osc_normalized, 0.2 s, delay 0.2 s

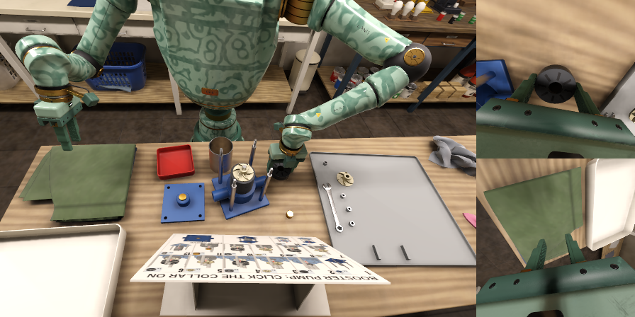R 445 -315 172, 34 -2 -94, 91 25 33, 38. L 320 286 23, -1 1 -100, -24 97 1, 71. Base. Camera 770 148 660, -59 -2 -81, -14 99 8

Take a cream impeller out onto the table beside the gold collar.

[0.000, 0.000, 0.000, 0.000, 0.000, 0.000, 0.31, -0.002, 0.001, -0.002, 0.000, 0.000, 0.000, -0.67, 0.000, 0.000, 0.000]
